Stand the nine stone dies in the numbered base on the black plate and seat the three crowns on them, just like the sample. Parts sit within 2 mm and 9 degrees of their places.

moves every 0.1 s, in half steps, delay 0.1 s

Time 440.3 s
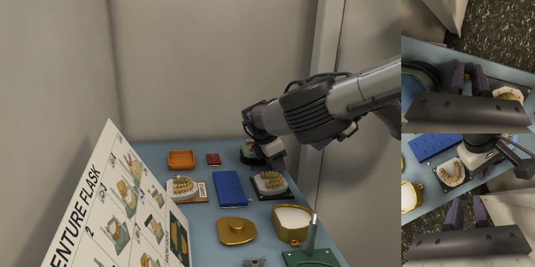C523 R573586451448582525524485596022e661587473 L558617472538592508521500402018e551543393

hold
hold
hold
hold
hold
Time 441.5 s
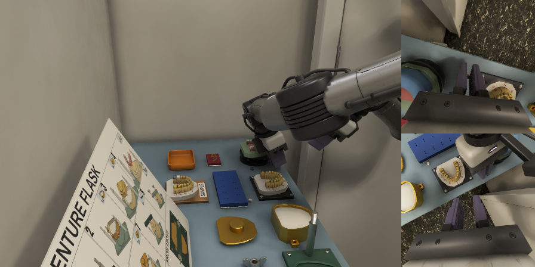C523 R573586451448582525524485596022e661587473 L558610471538592508521500402009e548540390

L470448406500496500500e454464399
L467474391499494498500e466476389
L469502397499496498500
L482532433
L493548474
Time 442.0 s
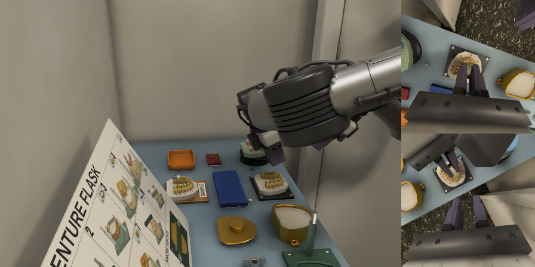C523 R573586451448582525524486596022e661587473 L550599447537593509524500403009e539533365

L501534497500500500500
L500514500
hold
hold
hold
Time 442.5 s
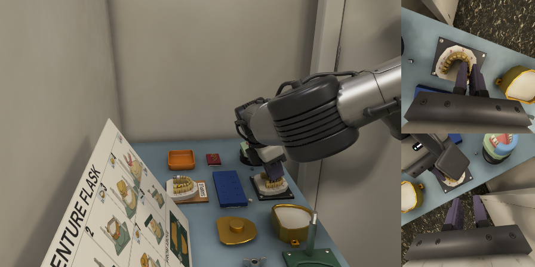C523 R573586451448582525524486596022e661587473 L549606444537592509524500403009e540536363

L500502500
L499504498500498500500
L499504498
L500504500
L500504500
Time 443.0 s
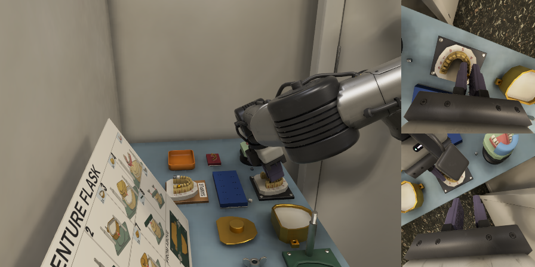C523 R573586451448582525524485596022e661587473 L549607444537592509525500403009e540536363

L500506500
L500506500
L500500500
hold
hold
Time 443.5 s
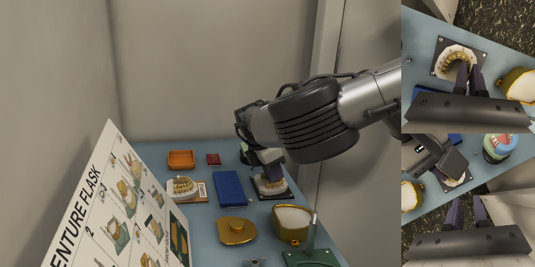C523 R573586451448582525524485596022e661587473 L549607444537592510525500403009e540537363

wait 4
L502498499
L502496499
L503498501
L503500501498500501500
hold
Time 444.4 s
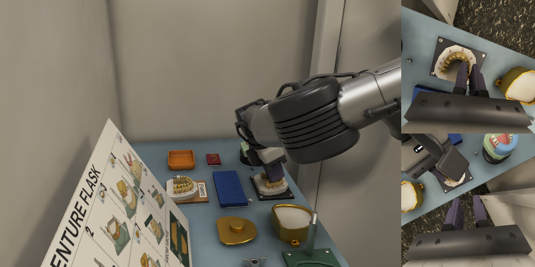C523 R573586451448582525524485596022e661587473 L550607444537592510525500403009e540536363

L501502502
L500504500
L500506500
L500508500
L500500500
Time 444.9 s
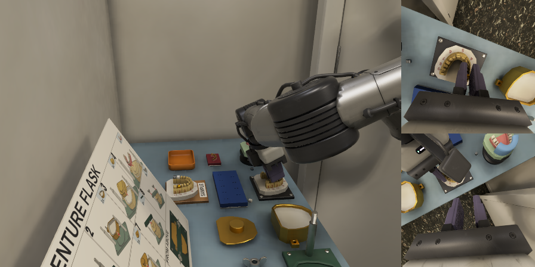C523 R573586451448582525524485596022e661587473 L550607444536593509525499403009e540537363

hold
hold
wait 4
L502500499
L503502501
hold
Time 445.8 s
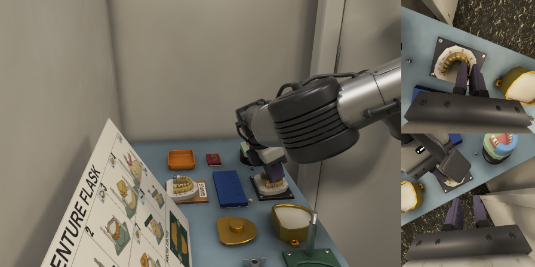C523 R573586451448582525524485596022e661587473 L550607444536593509525499403009e540537363

hold
hold
L499502498
L500502500
hold
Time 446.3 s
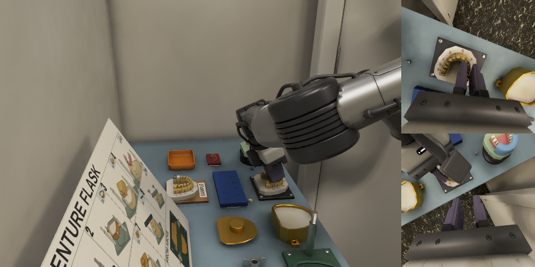C523 R573586451448582525524485596022e661587473 L550607444536593509525499403009e540537363

hold
hold
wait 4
L502504499
hold
hold
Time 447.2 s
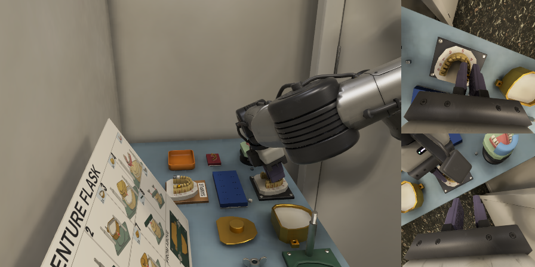C523 R573586451448582525524485596022e661587473 L550607444536593509525499403009e540537363

hold
hold
L503504501
hold
L503504498
L502504499
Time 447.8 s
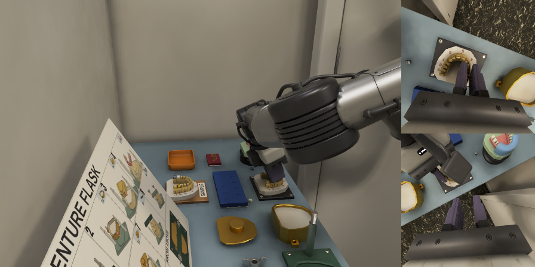C523 R573586451448582525524485596022e661587473 L550607444536593509525499403009e540537363

hold
hold
L503506501
hold
L503504498
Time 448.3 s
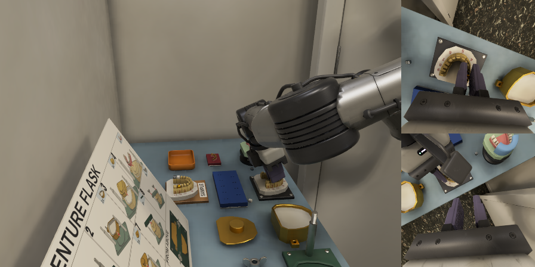C523 R573586451448582525524485596022e661587473 L550608444536593509525499403009e540537363

L501504497
hold
L499506498
hold
L501504502
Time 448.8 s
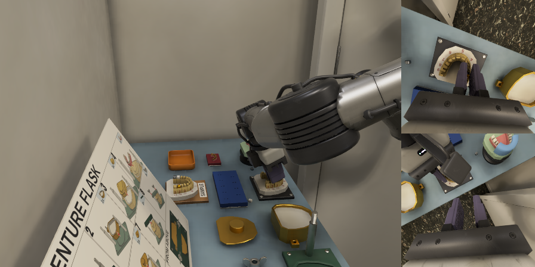C523 R573586451448582525524485596022e661587473 L550608444536593509525499403009e541537363

L502502503
L502502503
L505502504
hold
L506502501
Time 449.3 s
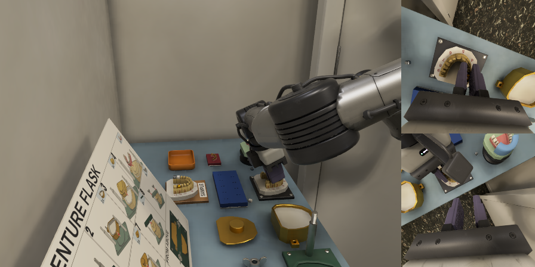C523 R573586451448582525524485596022e661587473 L550608444536593509525499403009e541537364

L506502499
hold
L508502497
hold
L507504496
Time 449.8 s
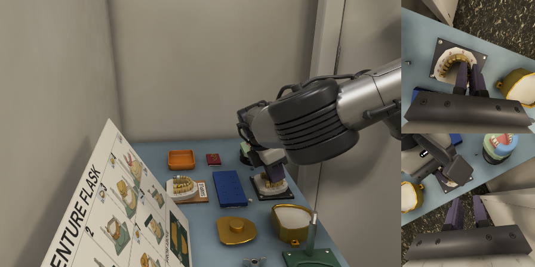C523 R573586451448582525524485596022e661587473 L550608444536593509525499403009e541537363

L506506494
hold
L506506494
L503506493
L500506493
